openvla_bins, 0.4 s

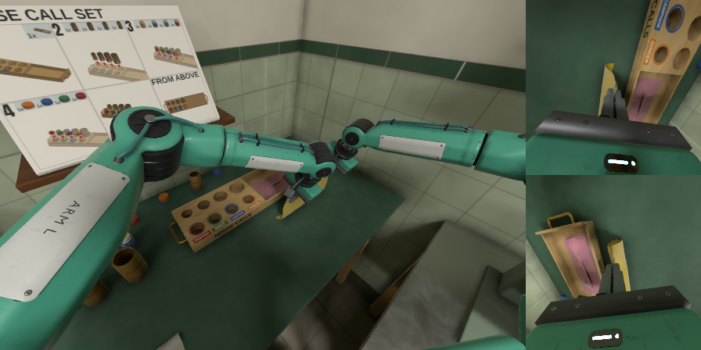R 234 -6 753, -21 55 80, 59 73 -34, 2. L 96 78 675, -21 56 80, -60 -72 35, 2. Base. Head -8 40. Camera 1416, 0 -76 -65

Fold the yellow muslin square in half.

140 151 128 125 130 126 0 138 150 129 125 131 125 5 128 128 128 128 128
